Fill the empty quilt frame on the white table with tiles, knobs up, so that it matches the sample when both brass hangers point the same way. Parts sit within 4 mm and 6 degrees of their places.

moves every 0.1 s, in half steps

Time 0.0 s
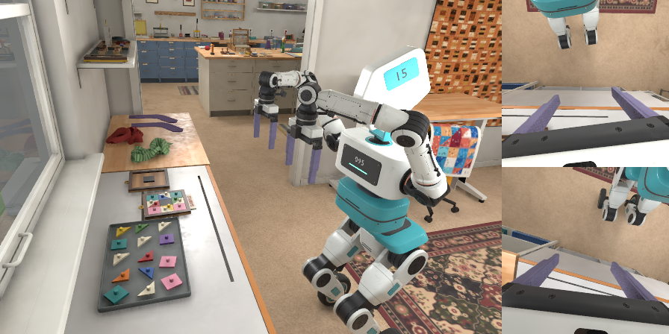C526 R520630589500600500543500410128e567575646 L548622504500600500543500410128e615570475

hold
R500496500 L500496500
R500486500e500484500 L500484500e500484500
R500470500e500468500 L500470500e500468500
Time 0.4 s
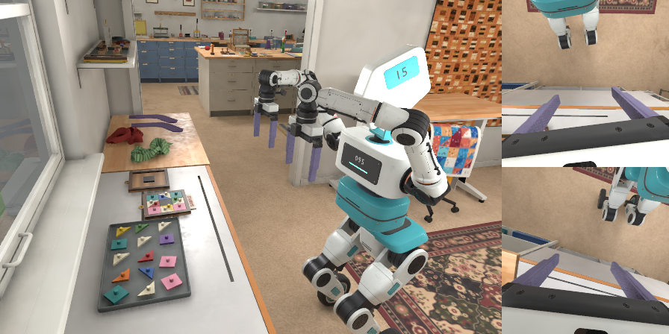C526 R520629589500600500543500410128e567574646 L548621504500600500543500410128e615569475

R500458500e500458500 L500458500e500458500
R500448500e501456498 L500450500e499458502
R500448500e501456498 L500450500e499458504
R500456500e501458498 L500456500e499460502
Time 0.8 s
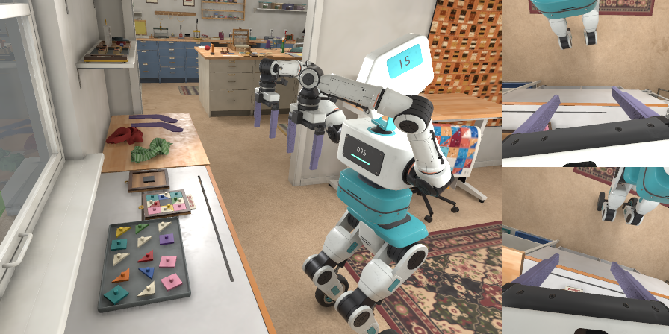C526 R520617589500600500543500410128e568564646 L548609504500600500543500410128e615559475

R500462500e500460500 L500460500e500460500
R500462500e500460500 L500462500e501460498
R500460500e500460500 L500460500e500460500
R500460500e500460500 L500460500e500460500
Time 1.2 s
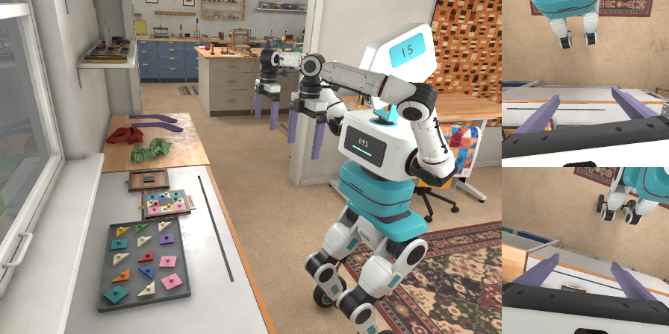C526 R520610589500600500543500410128e568556646 L548602504500600500543500410128e615551475

R500460500e500460500 L500460500e500460500
R500462500e500460500 L500462500e501460498
R500468500e499462502 L500468500e501460498
R500478500e499468504 L500478500e501466496
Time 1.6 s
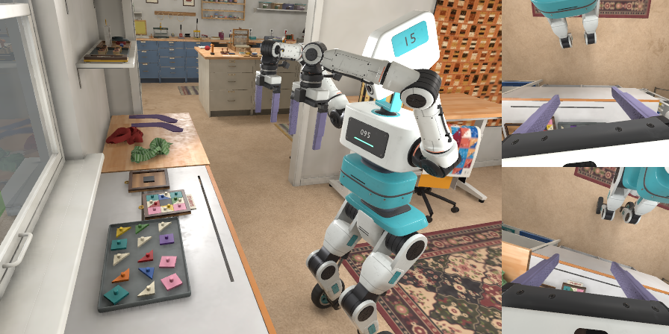C526 R520601589500600500544500410128e568547646 L548593504500600500543500410128e615542475

hold
hold
hold
hold
hold
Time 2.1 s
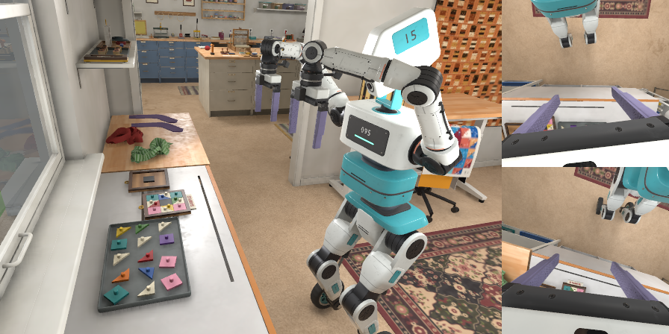C526 R520601589500600500543500410128e567545646 L548592504500600500543500410128e615540475

B500500498
B502500486
B506500468
R499500504 L499500504 B509500452
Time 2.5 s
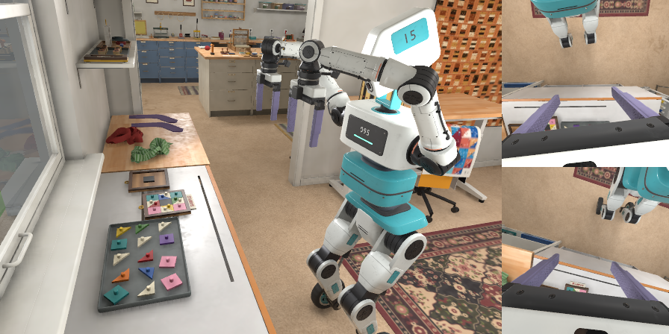C526 R521600592500600500541500409128e571545649 L546592506500600500541500409128e611540476

B510499444
B510499445
R502500501 B508500454
B505500470
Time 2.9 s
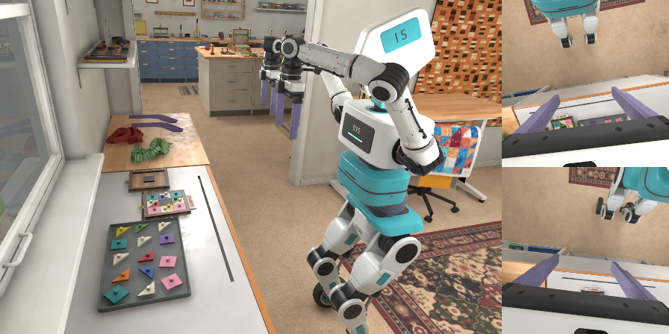C526 R524601612500600500524500403128e582545659 L534592523500600500524500403128e594540481

B503500488
R500498496 L501500496 B504500494
B509500487
R498500499 B515500475
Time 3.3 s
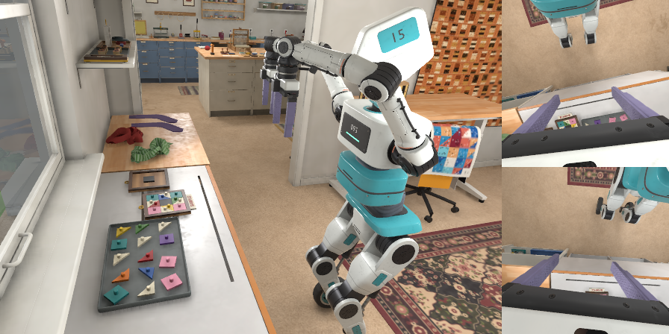C526 R525600615500600500521500402128e584545660 L531592526500600500520500402128e589540482

R499502504 L497500503 B521499464
B527499456
L499500504 B532498448
R499500502 B536498441
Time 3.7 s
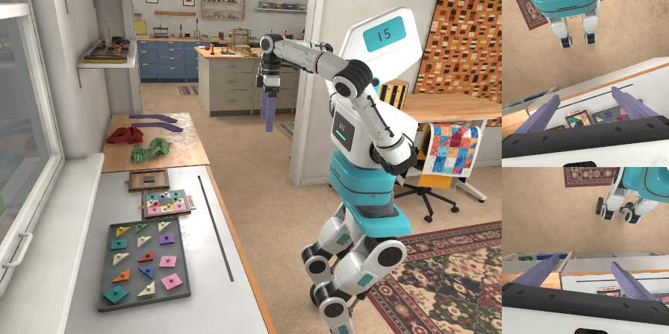C526 R522600626500600500510500400128e587545664 L519592537500600500510500400128e569540487

B540498434
B543498429
B545497425
B547496422
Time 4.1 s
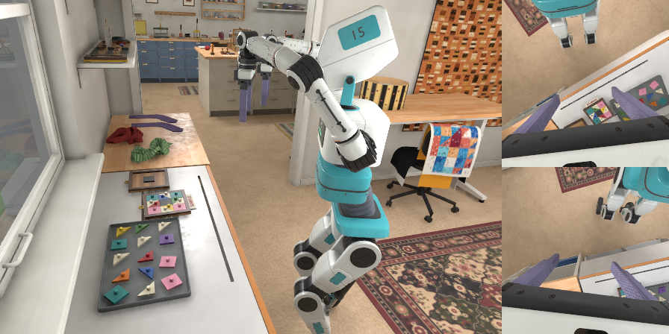C526 R521600648500600500487500401128e593545671 L497592562500600500486500401128e538540501

B548496420
B548496420
B548496420
R502500501 B547497422
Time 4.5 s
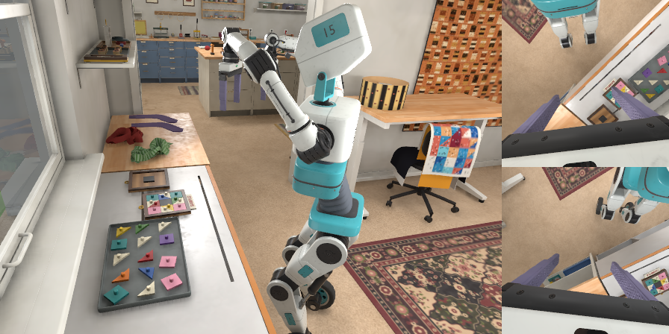C526 R526600672500600500463500407128e601545676 L482592594500600500463500407128e506540525

B545497425
B543497429
B540498434
R500500500 B536498440
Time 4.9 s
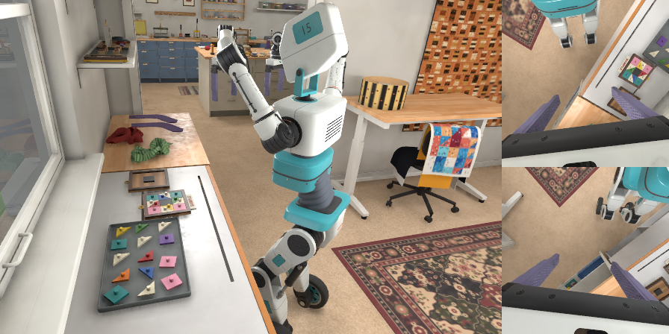C526 R535601691500600500444500417128e609545679 L475592625500600500444500417128e484540552

B531498447
B527499456
B522500465
R499498497 L499500497 B516500473
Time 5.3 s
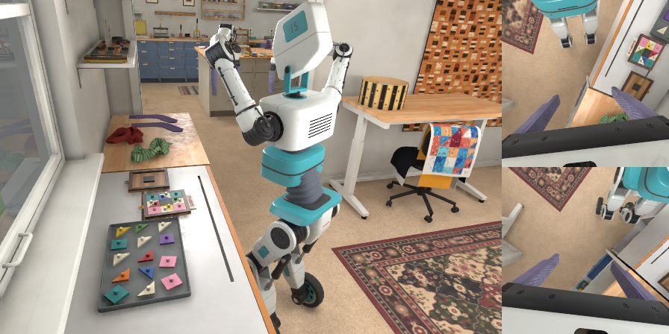C526 R543601703500600500433500426128e614545680 L474592645500600500433500426128e473540572

B510500483
R499500497 B504500493
R498500499
L499500497
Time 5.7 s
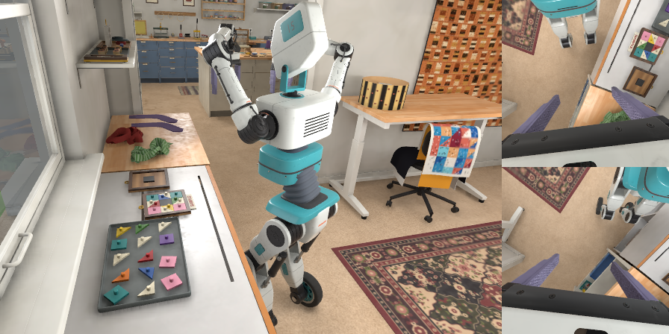C526 R545601705500600500431500428128e615545680 L475592650500600500430500428128e471540576

hold
hold
L490508486500496500460
L480516467500490500460
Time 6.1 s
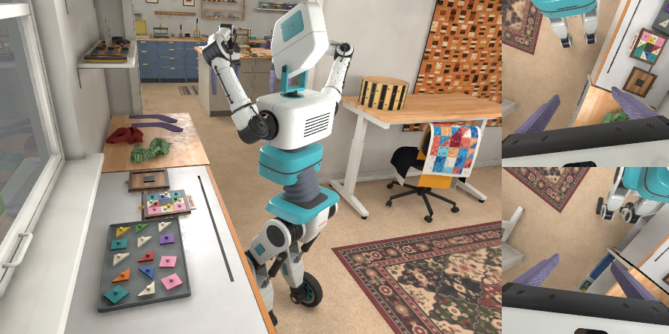C526 R545601705500600500431500428128e615545680 L474593649500600500431500428128e470540574

L470524448500482500460
L462532435500478500500e468494431
L456540422500476500500e466498419
L455544415498476499460e462506413
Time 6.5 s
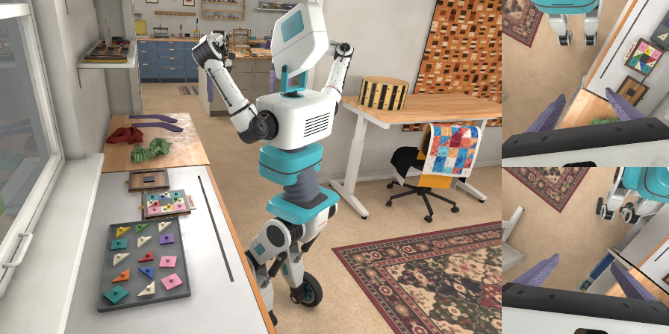C526 R545601705500600500431500428128e615545680 L466600635499600500443500418089e462539560

L454544410498478499460e451524414
L456544411498478499460e452534412
L459544410498476499476e454544412
L461544409498476499500e454554412
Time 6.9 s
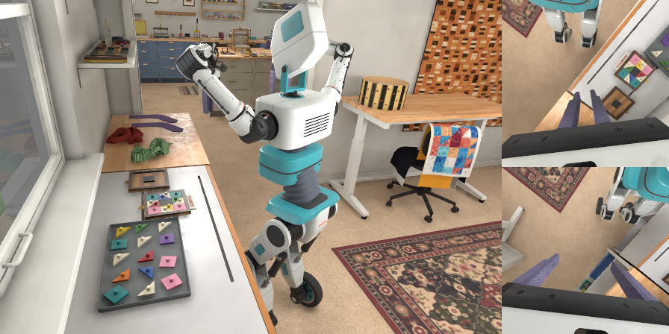C526 R544601705500600500431500428128e615545680 L457610615500600500459500409025e452546540

L463544410498478499500e460560413
L465544410500478500500e473560413
L470544410497476501500e476570414
L470544408497476501500
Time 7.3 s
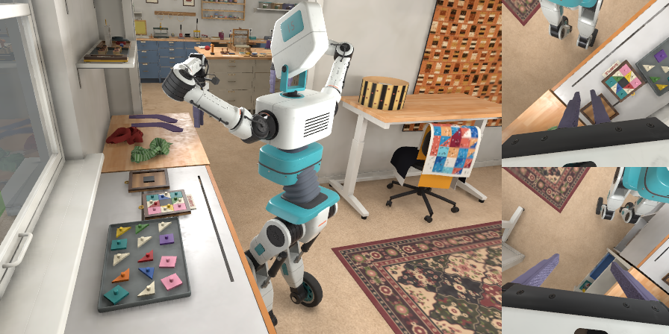C526 R545600705500600500431500428128e615545680 L449620595500600501475501403025e445560520

L472544409498476499500
L475544407498476499500e500588419
L477544408497478501500
L477546406497478501500
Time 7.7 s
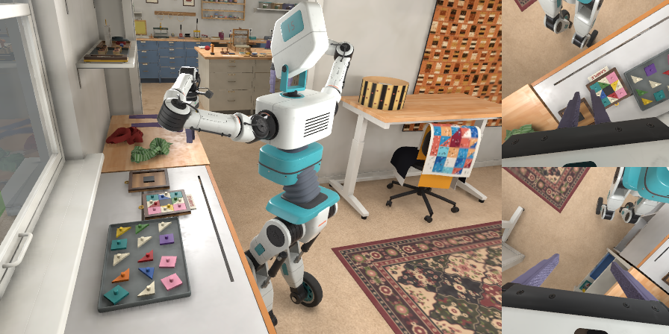C526 R545600705500600500431500428128e615545680 L443629576500600501493501400025e445579502

L482544406498476499500
L483544408498476499500
L486540416497480501500
L489534426497482501500e546568457
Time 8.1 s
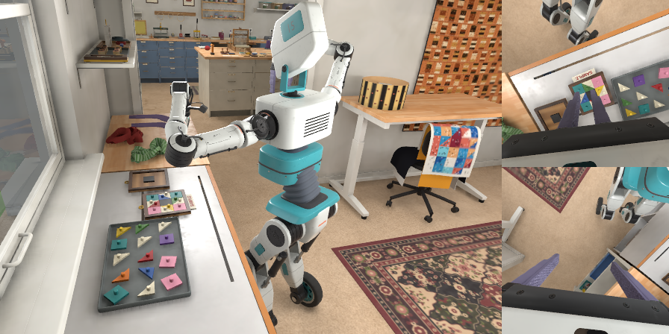C526 R544600704500600500431500428128e615545680 L440639556500600501510501400025e453603488

L489534426498482499500e557544455
L492540414496480499500e573536448
L492542405497478501500e585534450
L495544404497476501500e596522448
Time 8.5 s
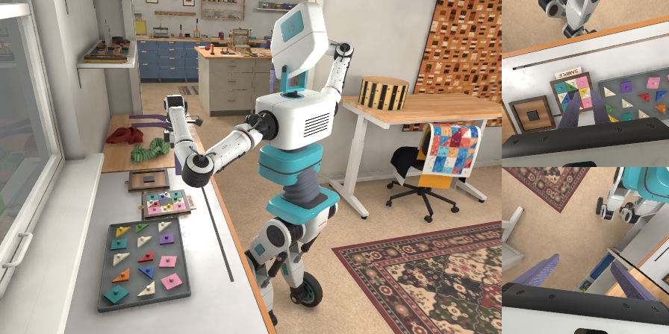C526 R544601705500600500431500428128e615545680 L438648538500600501525501403025e469612477

L497544405497476501500e601502452
L499544404498478499500e603484457
L499544404498478499500e598468466
L502544403497476501500e598454472
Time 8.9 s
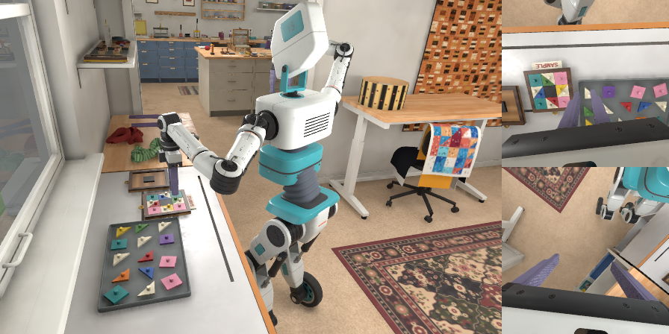C526 R545600705500600500431500428128e615545680 L438656520501600501539500408025e491610468

L506544402499476502500e592456483
L508542403499476502500
L508544403499476502500
L511546402497476501500
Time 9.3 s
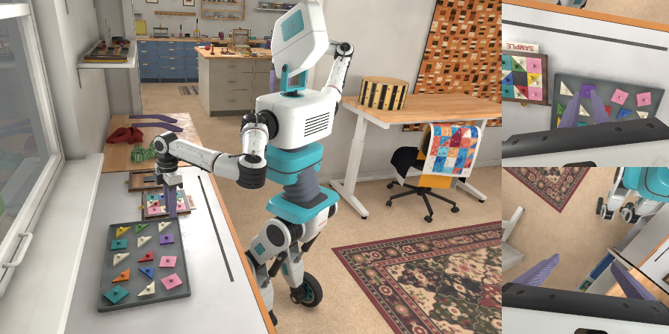C526 R545600705500600500431500428128e615545680 L439667496500600500557500418025e508604466

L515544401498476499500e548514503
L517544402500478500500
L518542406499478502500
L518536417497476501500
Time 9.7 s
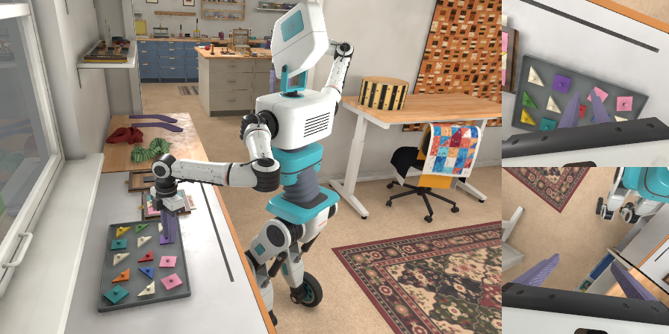C526 R545601705500600500431500428128e615545680 L442676477500600501569500428025e518607467

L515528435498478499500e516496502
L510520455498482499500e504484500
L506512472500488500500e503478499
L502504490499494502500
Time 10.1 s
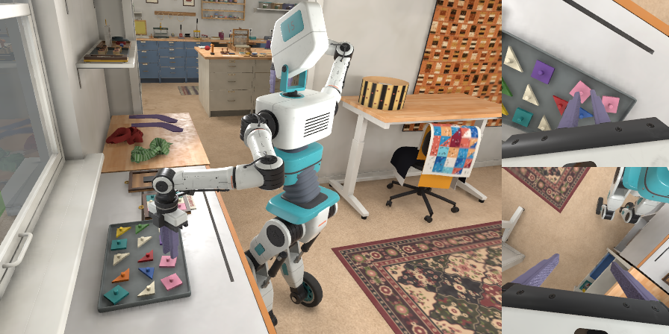C526 R545600705500600500431500428128e615545680 L445682464501600501580500439025e520604467

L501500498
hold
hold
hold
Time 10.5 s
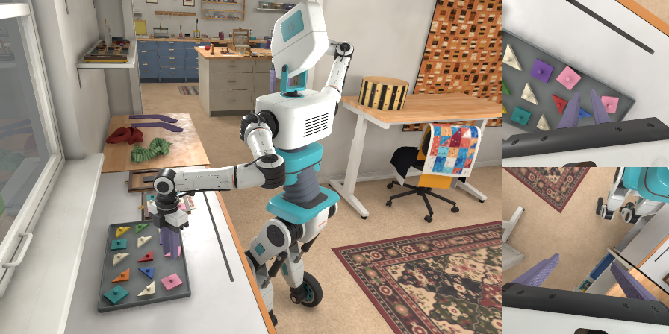C526 R545600705500600500431500428128e615545680 L446682464500600500580500440025e520604467

hold
L496506535
L492510567
L491510571
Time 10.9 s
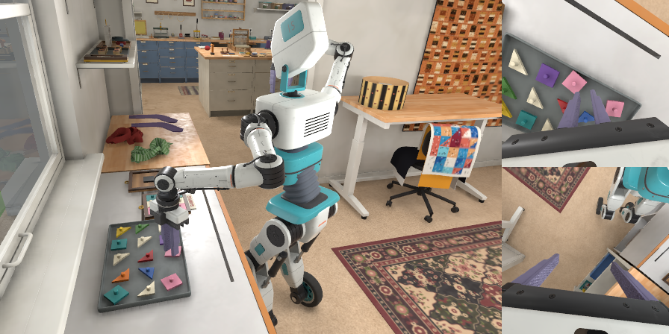C526 R545600704500600500431500428128e615545680 L445683471500600500580500440025e519603467

L495508554501502498500
L498504529
L500502511
Le502510501
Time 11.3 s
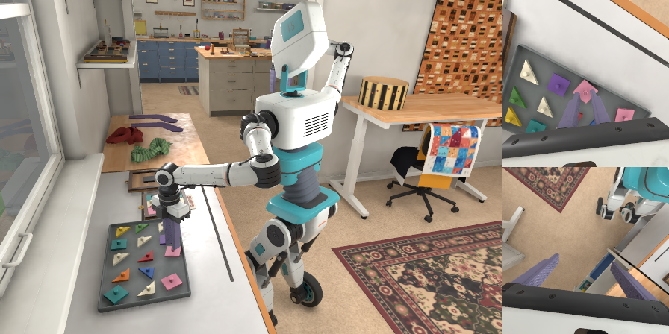C526 R544600705500600500431500428128e615545680 L444684478500600500580499439025e517603466

L500500500
hold
hold
hold
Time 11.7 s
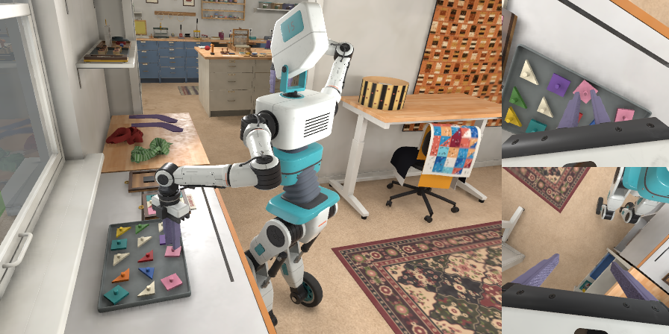C526 R545600705500600500431500428128e615545680 L444684478500600500580500439025e517604467

L498512499e496488499
L498524499e488476498
L500524500e488474498
L500518500499500502475e494482500
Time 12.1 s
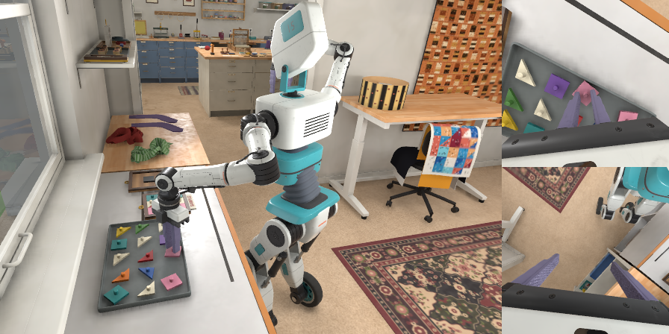C526 R544600705500600500431500428128e615545680 L444688478501600500579500439025e515601466

L500510500e494484500
Le494482500
hold
hold
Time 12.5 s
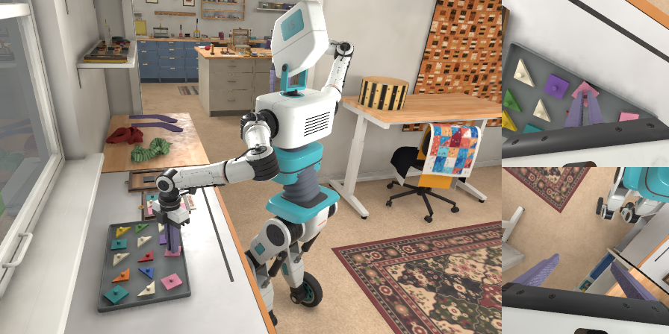C526 R545601705500600500431500428128e615544680 L444689478500600500580500439011e514597466

hold
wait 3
L500486500
L500470500
L497464507501498498500
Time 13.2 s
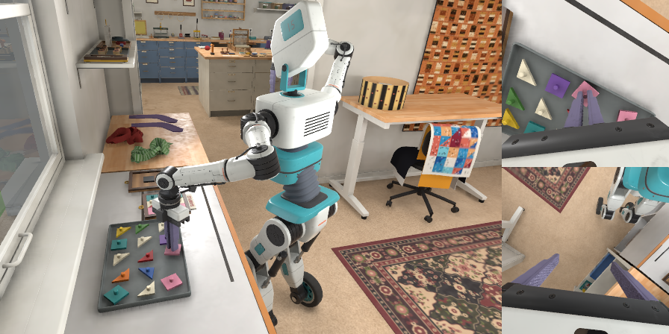C526 R544600705500600500431500428128e615544681 L444686478500600500580500439011e515596466

L489468517
L477476538500496500500e475500499
L466482558500494500500e463506497
L457488576500494500500e436506500
